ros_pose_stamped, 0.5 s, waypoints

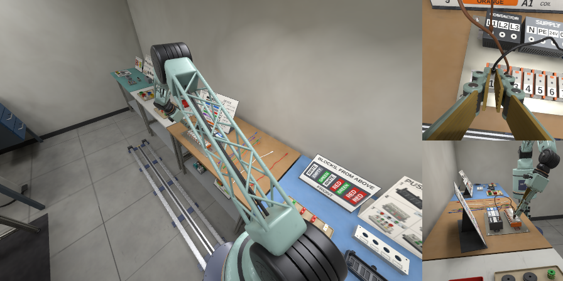R 1019 39 103, 16 -46 -87, -93 -36 2, 8. Base. Head -20 44. Camera 57 182 861, 67 -25 -70, -34 -94 0
pose: {position: {x: 1.0194, y: 0.0387, z: 0.1035}, orientation: {x: 0.800, y: -0.544, z: 0.205, w: 0.151}}
gripper: {position: 0.0081}
base: {forward: 0.0000, left: 0.0000, turn_left: 0.000}
head: {pan: -0.351, tilt: 0.769}

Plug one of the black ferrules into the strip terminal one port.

pose: {position: {x: 1.0187, y: 0.0370, z: 0.0986}, orientation: {x: 0.797, y: -0.543, z: 0.214, w: 0.153}}
gripper: {position: 0.0005}
